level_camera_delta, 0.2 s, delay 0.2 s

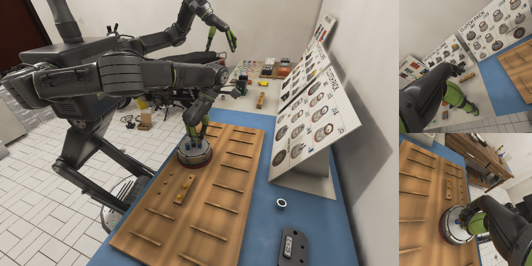R -28 398 500, 1 100 0, -79 1 -62, 0, tips 16 37 124, 26 56 126, 6 46 122, -10 43 56, -22 42 51. L 80 189 865, 0 100 0, -97 0 24, 96, tips 15 12 123, 21 -106 124, 4 -106 125, -13 -107 122, -28 -104 102. Base. Camera 505, -4 60 80, 100 7 0

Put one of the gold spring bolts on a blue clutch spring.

R500502495501609500500t508517494i496486494m500501501r500500500l500500500 L500500499500500500500 B500500500
